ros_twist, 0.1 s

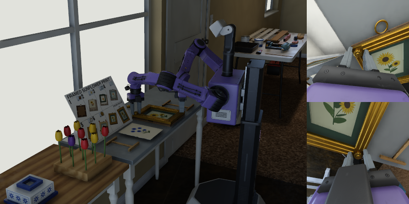R 315 20 45, 0 0 -100, 36 -93 0, 34. L 566 158 45, 0 0 -100, -69 -73 0, 34. Base. Camera -247 2170 881, 31 -89 -34, -94 -33 0

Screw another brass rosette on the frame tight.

right_twist: {linear: {x: 0.003, y: 0.001, z: -0.004}, angular: {x: -0.03, y: -0.02, z: 1.26}}
right_gripper: {position: 0.034}
left_twist: {linear: {x: 0.000, y: 0.000, z: 0.006}, angular: {x: -0.02, y: 0.02, z: 1.29}}
left_gripper: {position: 0.034}
cmd_vel: {linear: {x: 0.000, y: 0.000}, angular: {z: 0.00}}
